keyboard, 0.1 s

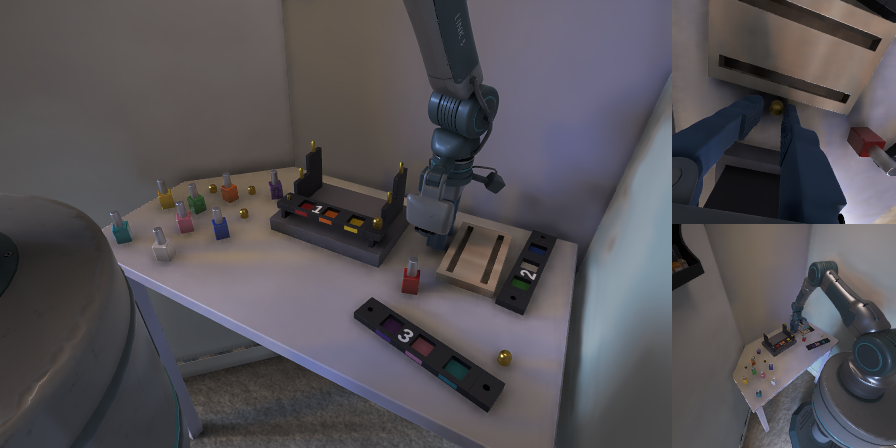R 181 452 566, -1 100 0, -50 -1 -87, 27. Camera 475, -1 59 81, 100 1 0

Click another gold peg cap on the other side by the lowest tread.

> f2
